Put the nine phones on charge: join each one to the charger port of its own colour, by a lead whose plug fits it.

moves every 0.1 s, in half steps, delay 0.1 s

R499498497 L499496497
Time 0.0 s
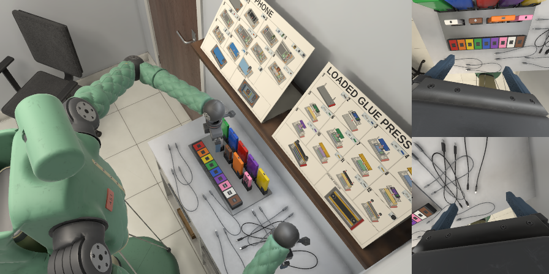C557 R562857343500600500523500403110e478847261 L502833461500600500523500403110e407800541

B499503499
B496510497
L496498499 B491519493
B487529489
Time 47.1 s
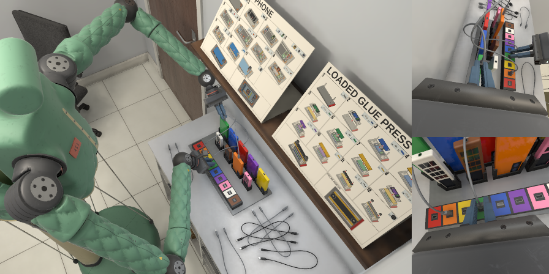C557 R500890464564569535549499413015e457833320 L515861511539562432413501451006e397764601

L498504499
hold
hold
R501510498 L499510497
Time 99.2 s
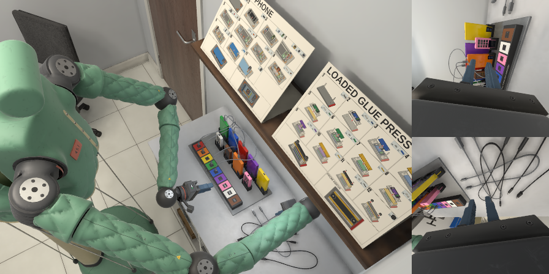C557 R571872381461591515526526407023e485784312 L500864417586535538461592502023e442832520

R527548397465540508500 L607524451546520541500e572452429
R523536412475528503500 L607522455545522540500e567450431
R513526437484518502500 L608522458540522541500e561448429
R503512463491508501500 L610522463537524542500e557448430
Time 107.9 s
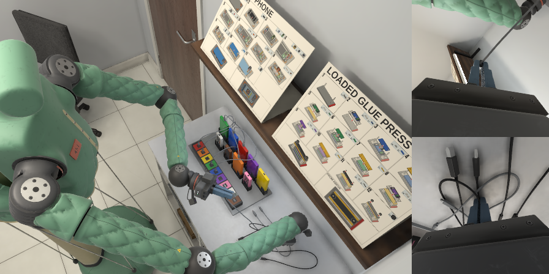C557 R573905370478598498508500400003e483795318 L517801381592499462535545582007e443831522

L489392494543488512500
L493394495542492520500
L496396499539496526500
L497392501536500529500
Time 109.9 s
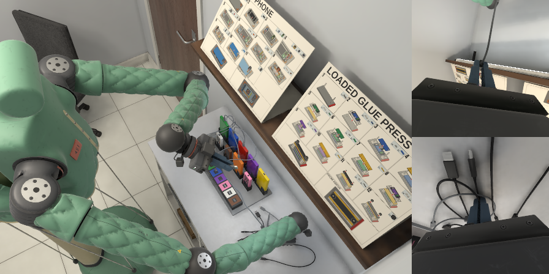C557 R573905370478598498508500400003e483794318 L515749382584550480524500597007e480783501

hold
hold
hold
hold
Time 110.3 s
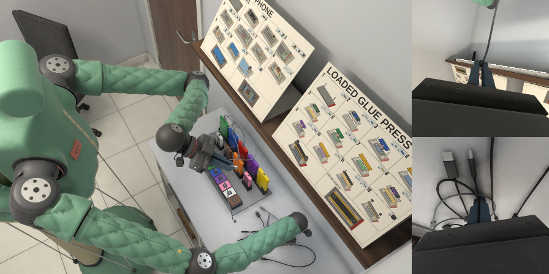C557 R573905370478598498508500400003e483794318 L515749382584550480524500597007e480783501

hold
hold
hold
hold
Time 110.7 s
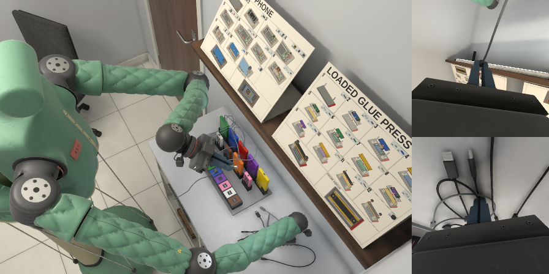C557 R573905370478598498508500400003e483794318 L515749382584550480524500597007e480783501

hold
hold
hold
hold
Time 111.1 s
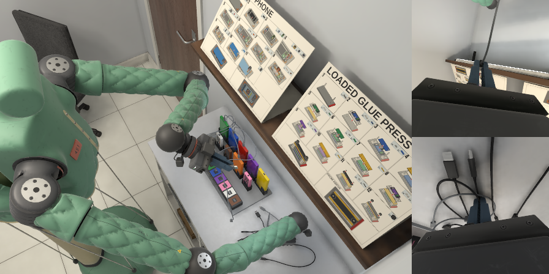C557 R573905370478598498508500400003e483794318 L515749382584550480524500597007e480783501

hold
hold
hold
hold
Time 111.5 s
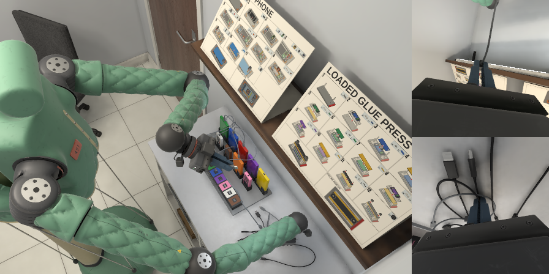C557 R573905370478598498508500400003e483794318 L515749382584550480524500597007e480783501

hold
hold
hold
hold
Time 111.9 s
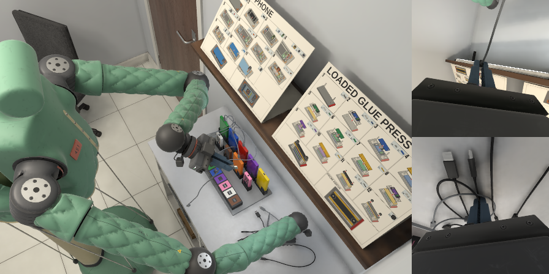C557 R573905370478598498508500400003e483794318 L515749382584550480524500597007e480783501

hold
hold
hold
hold
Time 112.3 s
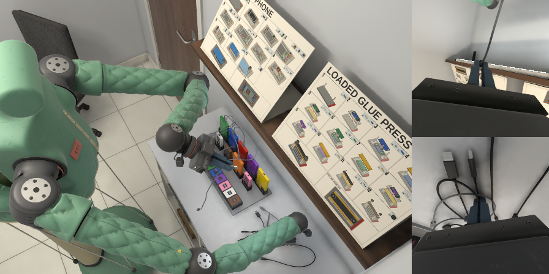C557 R573905370478598498508500400003e483794318 L515749382584550480524500597007e480783501

hold
hold
hold
hold
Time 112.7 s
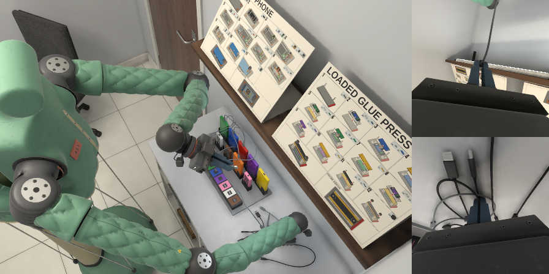C557 R573905370478598498508500400003e483794318 L515749382584550480524500597007e480783501

hold
hold
hold
hold
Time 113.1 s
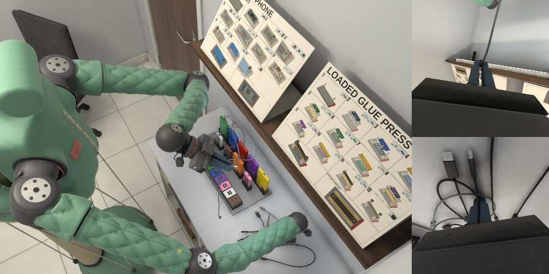C557 R573905370478598498508500400003e483794318 L515749382584550480524500597007e480783501

hold
hold
hold
hold
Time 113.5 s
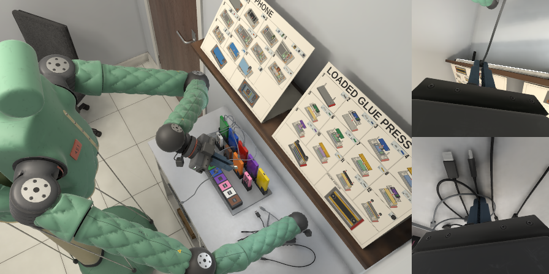C557 R573905370478598498508500400003e483794318 L515749382584550480524500597007e480783501

hold
hold
hold
hold
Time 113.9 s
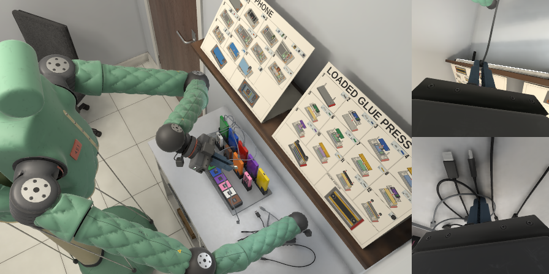C557 R573905370478598498508500400003e483794318 L515749382584550480524500597007e480783501

hold
hold
hold
hold
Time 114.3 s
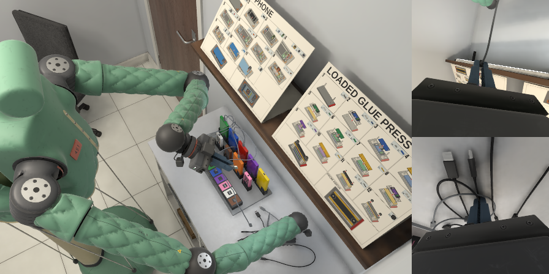C557 R573905370478598498508500400003e483794318 L515749382584550480524500597007e480783501

hold
hold
hold
hold
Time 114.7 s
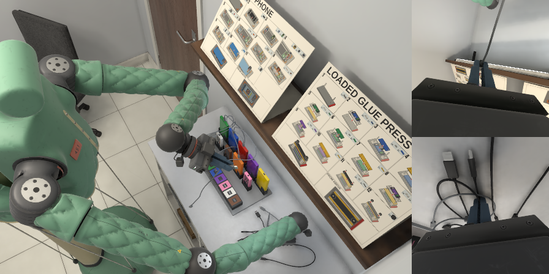C557 R573905370478598498508500400003e483794318 L515749382584550480524500597007e480783501

hold
hold
hold
hold
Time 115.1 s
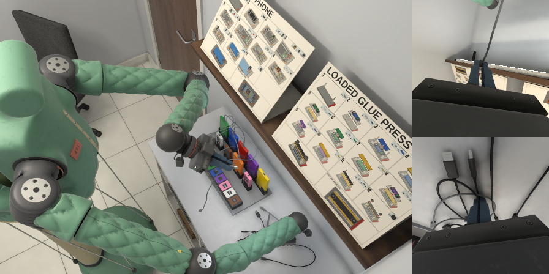C557 R573905370478598498508500400003e483794318 L515749382584550480524500597007e480783501

hold
hold
hold
hold
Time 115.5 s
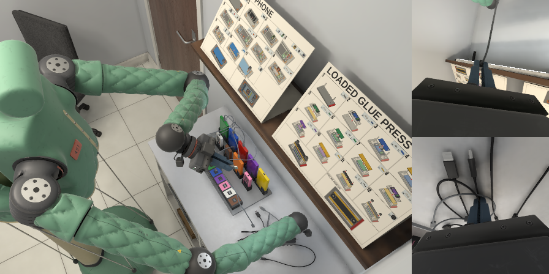C557 R573905370478598498508500400003e483794318 L515749382584550480524500597007e480783501

hold
hold
hold
hold
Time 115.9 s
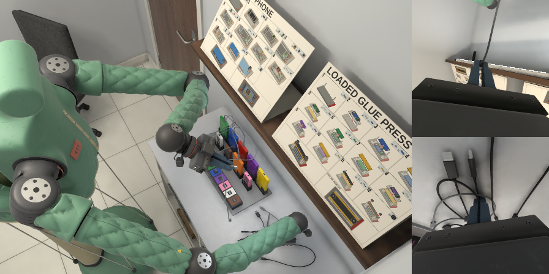C557 R573905370478598498508500400003e483794318 L515749382584550480524500597007e480783501

hold
hold
hold
hold
